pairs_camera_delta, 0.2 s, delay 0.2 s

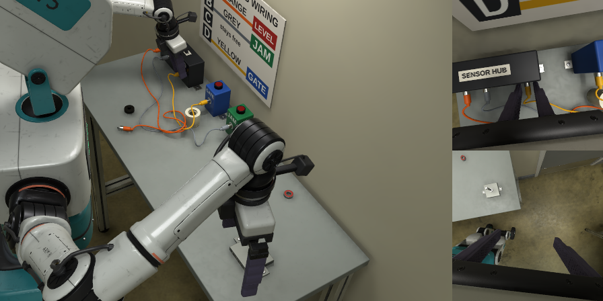R 22 175 943, -8 70 71, 22 71 -67, 128. L -154 -264 1858, 13 60 79, 52 63 -57, 28. Base. Camera 2062, 8 -70 -71

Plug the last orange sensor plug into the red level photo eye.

R: position x=+0 y=+0 z=+0 | L: position x=-2 y=-9 z=-18 rotation rx=-0.4 ry=-0.8 rz=-0.7 | base forward=+0 left=+0 turn_left=+0.0
